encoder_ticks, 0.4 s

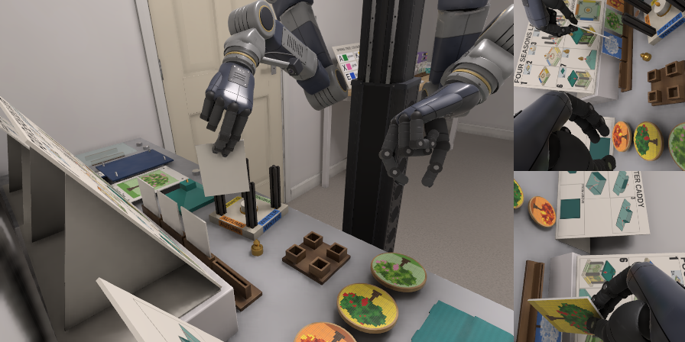R joints -74 33 59 105 -19 -76 -55, 495 -18 1016, 35 -28 -90, 63 78 1, 0, tips 15 40 124, 23 53 125, 7 53 126, -10 41 58, -21 41 52. L joints 7 -15 26 129 45 -83 -85, 360 260 986, 42 21 -88, -58 81 -8, 22, tips 15 -28 124, 23 -65 125, 6 -65 125, -10 -40 66, -21 -39 60. Torso joints 685. Base. Camera 814 391 1204, -63 -65 -42, -69 72 -6
1210,2418,2718,3244,1835,1180,1417,0,15,40,124,23,53,125,7,53,126,-10,41,58,-21,41,52,2126,1874,2346,3520,2564,1103,1076,22,15,-28,124,23,-65,125,6,-65,125,-10,-40,66,-21,-39,60,685,0,0,2048

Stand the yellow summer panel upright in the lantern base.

1326,2276,2823,3411,2249,905,1041,0,17,55,119,22,45,122,6,46,122,-10,41,57,-22,42,51,2126,1875,2347,3521,2563,1101,1077,22,15,-29,125,23,-66,125,6,-66,125,-10,-40,67,-21,-39,60,684,0,0,2048
